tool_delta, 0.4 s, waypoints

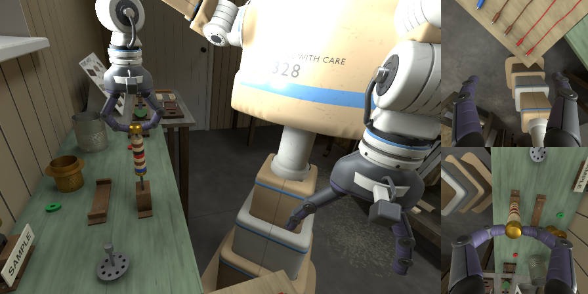R -180 225 457, 0 100 0, -93 0 -37, 22, tips 0 -21 129, 0 18 130. L 201 264 215, 0 100 0, -90 0 44, 126, tips 0 75 146, 0 -74 147. Base. Camera 454, 4 48 88, 100 -8 0

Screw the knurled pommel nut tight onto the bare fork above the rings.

R502499499500500500485t500506498i500492497 L500500500500500500500
